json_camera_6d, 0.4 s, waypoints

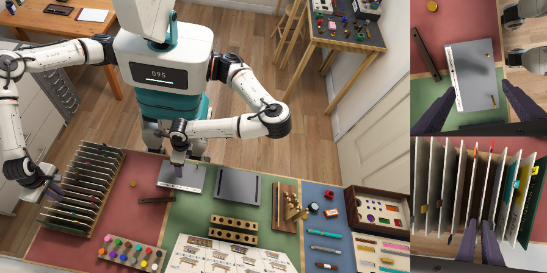R -563 229 933, -5 52 85, -20 83 -52, 11. L -97 114 1008, -5 53 85, 17 -83 53, 93. Base. Camera 1032, 5 -52 -85
{"right": {"position": [-0.563, 0.229, 0.933], "rotation": [0.978, 0.201, -0.060, -0.202, 0.830, -0.520], "gripper": 0.011}, "left": {"position": [-0.097, 0.114, 1.008], "rotation": [-0.985, -0.170, 0.041, 0.166, -0.834, 0.526], "gripper": 0.093}, "base": [0.000, 0.000, 0.000]}

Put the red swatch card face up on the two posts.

{"right": {"position": [-0.563, 0.235, 0.942], "rotation": [0.976, 0.207, -0.064, -0.209, 0.827, -0.521], "gripper": 0.011}, "left": {"position": [-0.096, 0.114, 1.008], "rotation": [-0.985, -0.170, 0.041, 0.166, -0.834, 0.526], "gripper": 0.093}, "base": [0.000, 0.000, 0.000]}
